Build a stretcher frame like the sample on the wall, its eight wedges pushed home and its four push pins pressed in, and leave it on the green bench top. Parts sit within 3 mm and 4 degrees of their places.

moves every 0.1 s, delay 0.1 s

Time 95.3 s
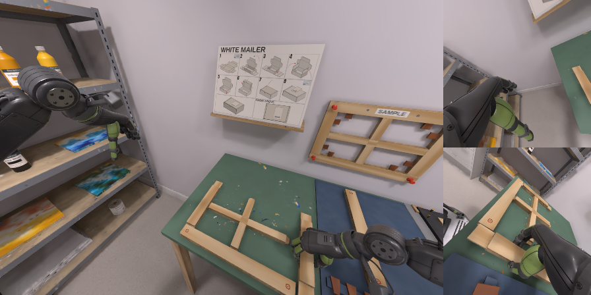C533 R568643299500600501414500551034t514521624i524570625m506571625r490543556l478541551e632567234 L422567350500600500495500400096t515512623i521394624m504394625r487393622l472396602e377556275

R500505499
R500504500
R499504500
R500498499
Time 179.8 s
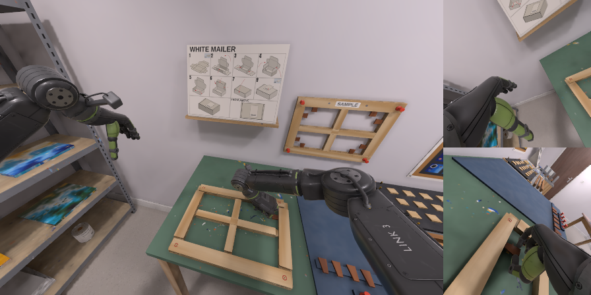C533 R546647346504600504597497478009t518530607i518563608m506545563r489543556l478542551e571569304 L422567349500600500495500400096t515512623i521394624m504394625r487393622l472396602e377556274

R501500501
hold
R501499501
R501500501
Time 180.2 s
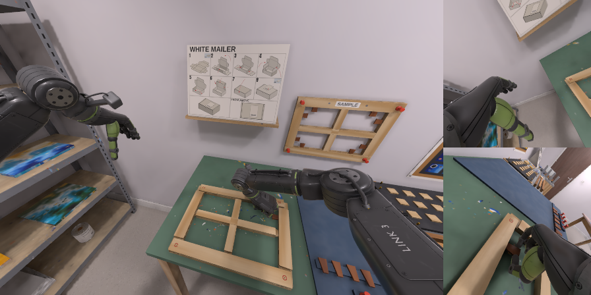C533 R547648346504600504597497478009t518530607i518563608m506545563r489543556l478542551e570570304 L422567349500600500495500400096t515512623i521394624m504394625r487393622l472396602e377556274

R501500501
R501499501
R502499501
hold
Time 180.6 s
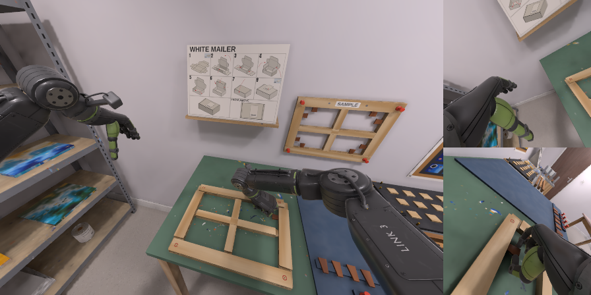C533 R547648347504600504597497478009t518530607i518563608m506545563r489543556l478542551e570570304 L422567349500600500495500400096t515512623i521394624m504394625r487393622l472396602e377556274

hold
R501499499
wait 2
R501499501501499499500
R502499502
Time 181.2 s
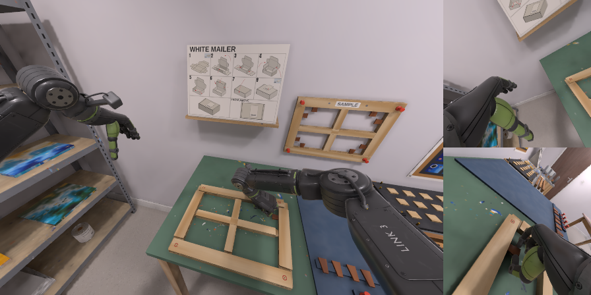C533 R547648348504600504597497478009t518530607i518563608m506545563r489543556l478542551e570570304 L422567349500600500495500400096t515512623i521394624m504394625r487393622l472396602e377556274

R502499503
R502499503
R502499503
R502499503
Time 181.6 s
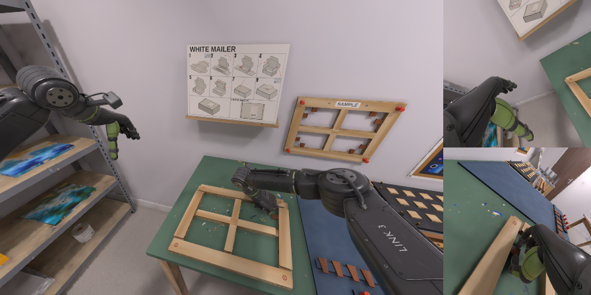C533 R547648349505600505598496479009t518530607i518563608m506545563r489543556l478542551e569570304 L422567349500600500495500400096t515512623i521394624m504394625r487393622l472396602e377556274

hold
hold
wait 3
Rt500504498i500496498
Rt501500500i500499500
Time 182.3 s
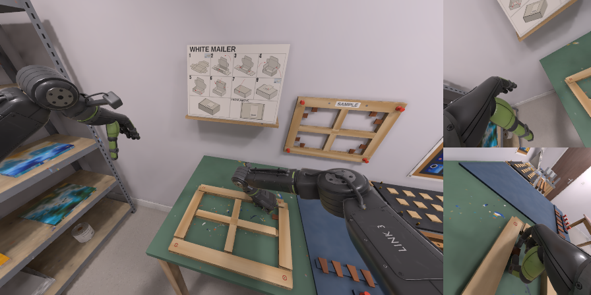C533 R548648350505600505598497478009t518530607i518563608m506545563r489543556l478542551e569570304 L422567349500600500495500400096t515512623i521394624m504394625r487393622l472396602e377556274

Rt500498500i500502500
Rt500497500i500503500
hold
Rt499500500m500499505r500498504l501498503
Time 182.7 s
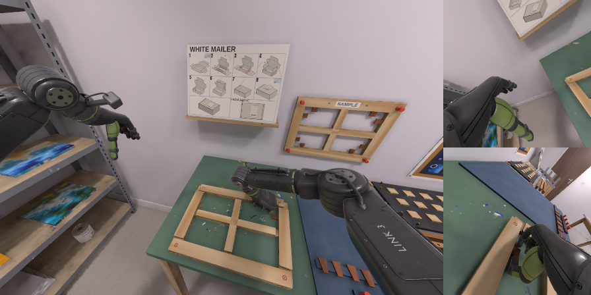C533 R548648350505600505598497478012t518528607i518565608m506545563r489543556l478542551e569570304 L422567349500600500495500400096t515512623i521394624m504394625r487393622l472396602e377556274

Rm500499506r500499503l500499503
Rm500501507r500498507l500499504
R500496499i499500499m500500506r500499504
R500490499m500500505r500500504l501498504
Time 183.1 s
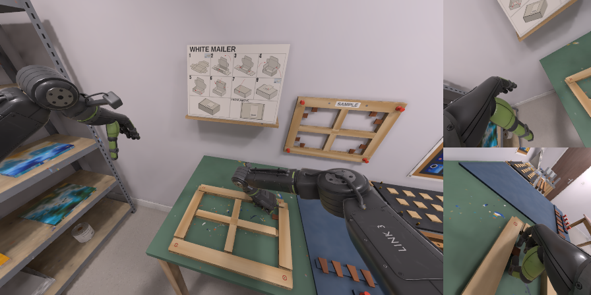C533 R548648350505600505598496478012t517528607i518566608m506544569r490541561l478541555e569570304 L422567349500600500495500400096t515512623i521394624m504394625r487393622l472396602e377556274

R501486499m500499504r500500502
R502486499m500500502r500500502l501499503
R501490500r500500502
Rr500500502
